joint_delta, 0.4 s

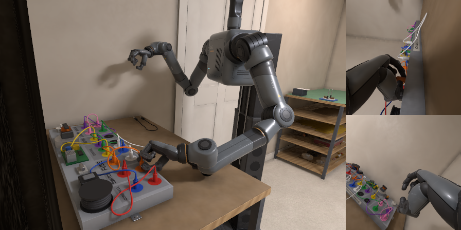R joints 13 24 -5 138 48 -71 -3, 529 -103 335, 38 40 -83, 61 57 55, 9, tips 17 29 108, 26 64 109, 6 44 75, -13 40 67. L joints -22 25 8 88 -47 31 23, 502 419 47, 81 22 -54, -51 72 -47, 0, tips 9 -38 105, 25 -55 109, 6 -45 63, -14 -43 56. Torso joints 751. Base. Camera 498 1039 408, -15 -95 -28, -99 15 4

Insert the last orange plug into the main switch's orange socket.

R499500501500501500499501t500500500i500500501m500500500r500500500 L495505497512496490510500t512485493i499517488m500500500r500500500
